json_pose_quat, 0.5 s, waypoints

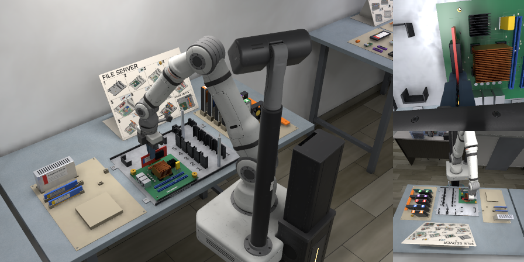R 497 99 76, 0 0 -100, -99 12 0, 2. Base. Camera -610 945 1208, 57 -57 -59, -71 -70 -1
{"arm": {"position": [0.497, 0.099, 0.076], "rotation": [0.001, 0.663, -0.749, -0.001], "gripper": 0.002}, "base": [0.000, 0.000, 0.000]}

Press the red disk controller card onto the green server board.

{"arm": {"position": [0.497, 0.098, 0.070], "rotation": [0.002, 0.662, -0.749, -0.001], "gripper": 0.000}}
